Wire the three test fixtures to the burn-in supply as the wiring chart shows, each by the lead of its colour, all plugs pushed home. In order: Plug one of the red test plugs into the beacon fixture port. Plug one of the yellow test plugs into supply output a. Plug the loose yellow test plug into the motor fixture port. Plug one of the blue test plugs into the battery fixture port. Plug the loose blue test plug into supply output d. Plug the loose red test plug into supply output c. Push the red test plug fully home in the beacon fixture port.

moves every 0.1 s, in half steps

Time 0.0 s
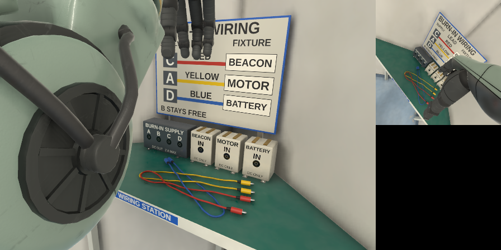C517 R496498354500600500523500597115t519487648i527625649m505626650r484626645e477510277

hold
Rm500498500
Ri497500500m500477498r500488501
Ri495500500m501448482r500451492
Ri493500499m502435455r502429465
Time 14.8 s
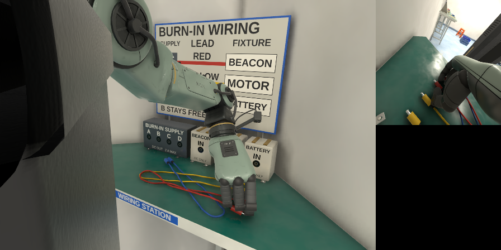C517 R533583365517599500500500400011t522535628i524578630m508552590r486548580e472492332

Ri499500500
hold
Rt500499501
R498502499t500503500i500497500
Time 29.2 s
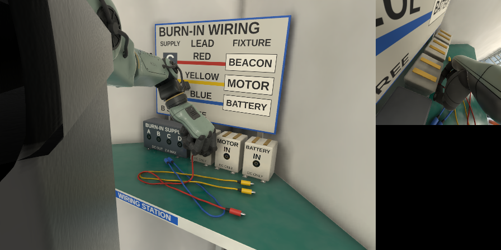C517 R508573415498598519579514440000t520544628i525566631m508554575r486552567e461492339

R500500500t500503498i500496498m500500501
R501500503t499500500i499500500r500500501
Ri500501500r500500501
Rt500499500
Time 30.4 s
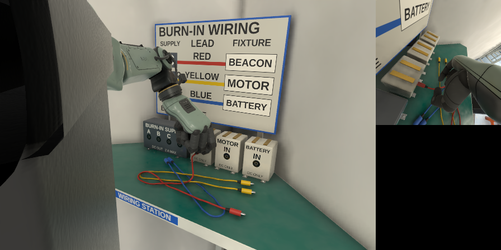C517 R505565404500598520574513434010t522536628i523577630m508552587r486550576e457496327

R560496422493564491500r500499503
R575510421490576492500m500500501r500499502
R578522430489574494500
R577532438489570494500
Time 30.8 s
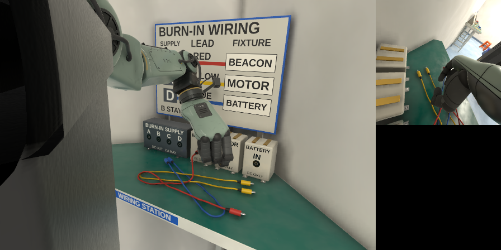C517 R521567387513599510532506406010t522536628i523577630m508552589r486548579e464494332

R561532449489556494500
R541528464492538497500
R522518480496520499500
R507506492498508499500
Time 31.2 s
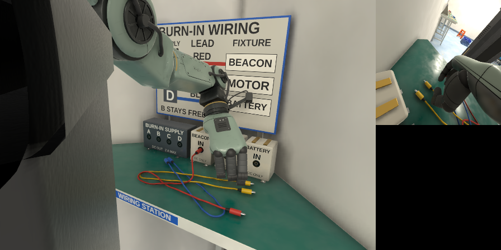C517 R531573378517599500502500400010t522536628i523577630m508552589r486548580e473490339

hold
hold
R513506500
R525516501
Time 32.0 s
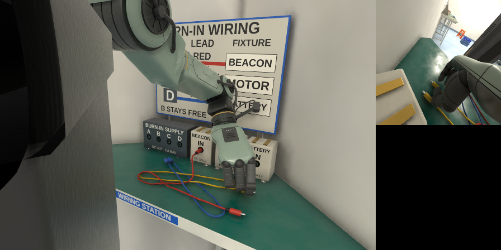C517 R536580378517599500502499400010t522536628i523577630m508552589r486548580e478486344

R496514492
R495506483
R494504481
R495506483
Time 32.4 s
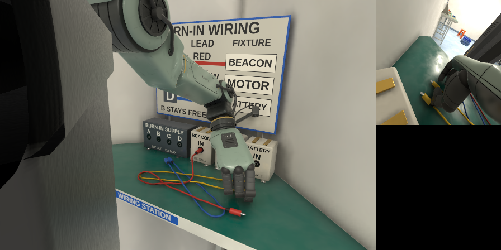C517 R535582375517599500502500400010t522535628i523577630m508552589r486548580e477487342

R497506490t501501500
R499504497
hold
hold
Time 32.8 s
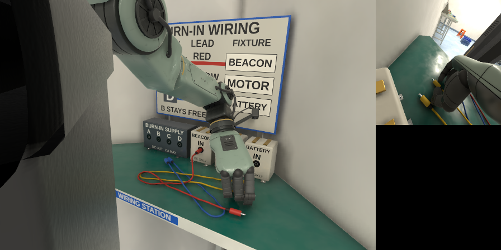C517 R534583374517598500502500400009t522536628i523577630m508552589r486548580e477488341

R501502498
Rt500500501
Ri500499501
R501500498t500504500i501495500
R503498499
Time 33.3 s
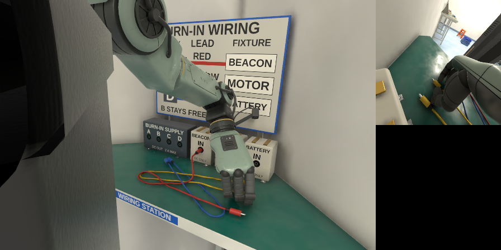C517 R534582374517598500502500400006t522538629i524574631m508552589r486548580e477488341

R503502499t500504500i501495500
R502504501i500495500
Rt500496500i500495500
Rt501504497i501493496m500500499r500500499
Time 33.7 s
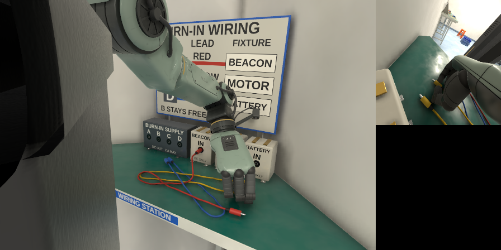C517 R535583374517598500502500400003t522539628i524569631m508552589r486548580e477488342

R500504500t502514493i503487492m500500497r500500496
Rt503522489i504483488m500500496
Ri503486491m500500496r500500496
Rt502518492i503483491m500500496r500500497
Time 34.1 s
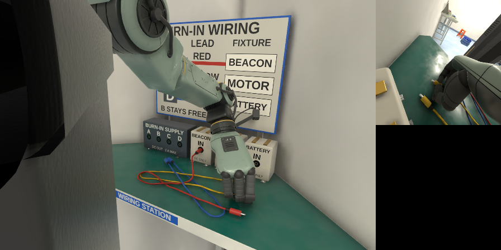C517 R535583374517598500502500400000t523544626i525567628m508552585r486548575e477488342

Rt502514494i503487493m500500496r500500497
Rt501509497i502490496m500500496r500501497
Rm500500496r500501497
Rt502512495i503488494m500500496r500501497
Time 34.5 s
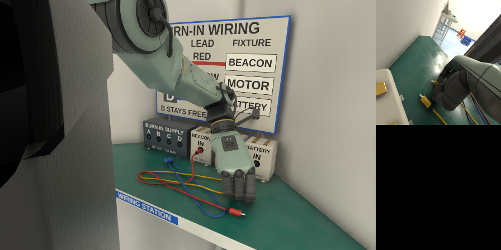C517 R535583374517598500502500400000t522543627i525567630m508552580r486549571e477488342

R500500500t502514493i502486492m500500496r500501497
R500496500t503517491i502484490m500501497r500501497
R500490500t504519489i499483489r500501498
R500482500t504516491i498487491m500502498r500501498
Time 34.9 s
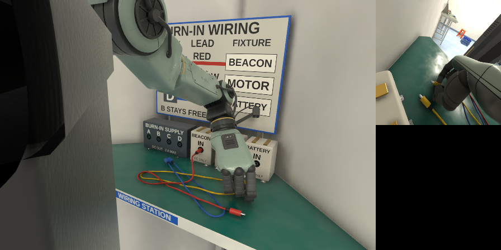C517 R535581374517598500502500400000t522543627i525566630m508553576r486550568e477488341

R498474499t503511494i501490493m500501498r500501498
R498470499t502508497i501493496m500501498r500501498
R500472500t503509496i502492495r500501499
R500478500t502511495i502489494m500500501r500501500
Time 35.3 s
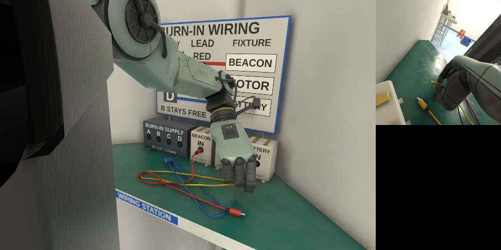C517 R534575374517598500502500400000t522543627i525567630m508554574r486552566e475490338

R500486500m500500501
R502496501t502508496i501492495
hold
R500500500r500500501
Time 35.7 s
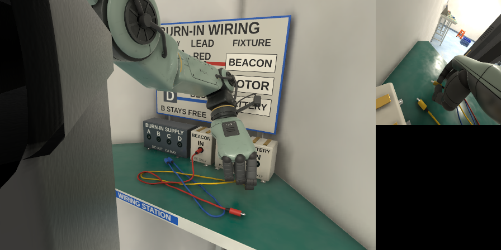C517 R535574374517598500502500400000t523543627i525567630m508554575r486552566e474490337

R495498502
R478488515504492501500
R455478531508484503500
R426474548512474502500t502509496i502491495m500500501
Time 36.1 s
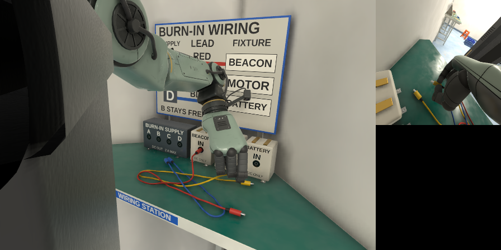C517 R528571379516599505510504401000t523543627i525567630m508554575r486552567e470492335

R405474564516468504500t502511495i502489494
R397480569517464506500t503514493i503487492
R397488569516462508500t502516492i503485491
R397494569516464510500t503518490i504483489
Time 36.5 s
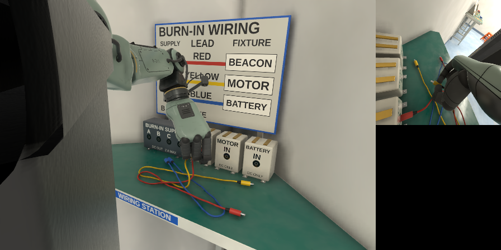C517 R505567395509598520536516408000t523543627i525567630m508554576r486552567e460495329

R396498571516464510500t503520488i504481487
R395502573515462512500t503520489
R396506571514462514500t503521488i504479486
R398510572514462514500i504479486
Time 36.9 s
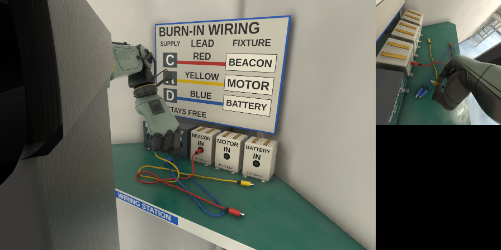C517 R481567411494595531559528424000t523544627i525567630m508554576r486552567e454496329

R398514572514462515500
R398518572513464517500
R401520569511464517500
R424520553509472512500
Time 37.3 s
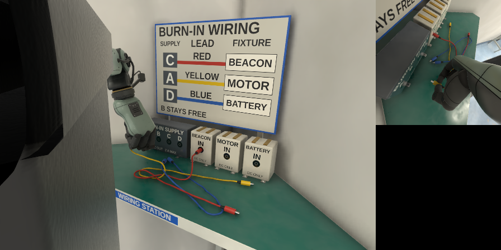C517 R459571426475591534573540445000t523544627i525567630m508554576r486552567e450494334

R452516534506482508500
R478508515
R492502504
R498500499501500503500t503520489i504480487
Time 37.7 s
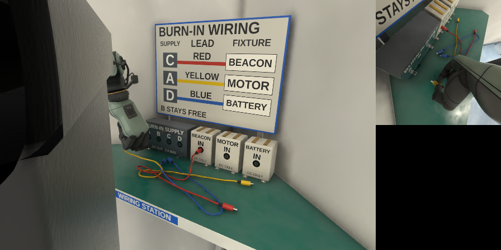C517 R454573429471590534574543449000t523544628i525567630m508554576r486552567e449493337

R500500500t502516492i503483490m500500498r500500499
Rt502512495i502487493r500501498
Rt502509496i502490494r500500499
hold
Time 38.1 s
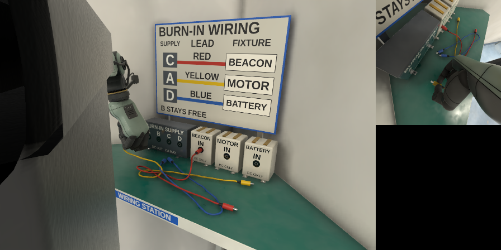C517 R454573429471589534574544449000t523543628i525567631m508554574r486552566e449493337

Rm500500501
hold
hold
hold
